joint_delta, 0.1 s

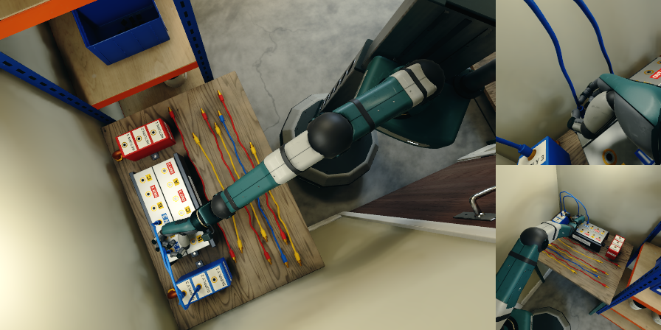R joints 33 63 71 -26 78, 771 -426 134, 93 9 -36, 9 -100 -1, 5, tips 18 33 107, 18 62 108, 6 43 74. Torso joints 657. Base. Camera 522 -269 1032, -11 -6 -99, -42 91 -1

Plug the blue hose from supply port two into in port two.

R501496504501501499t500500500i500500500m500500500 B500500500
